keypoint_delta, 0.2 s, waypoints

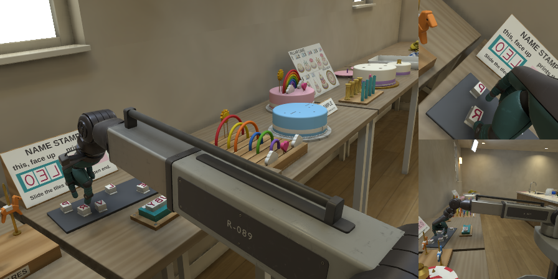R -354 440 839, 0 100 0, -77 0 64, 20, tips 15 20 122, 15 74 123, 6 36 87, -9 31 78, -18 32 71. Base. Camera 1358, -2 34 94, 100 6 0

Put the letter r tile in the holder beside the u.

R501523499497500504504500498t500500500i500500500m500500500r500500499l500500501 B500500500
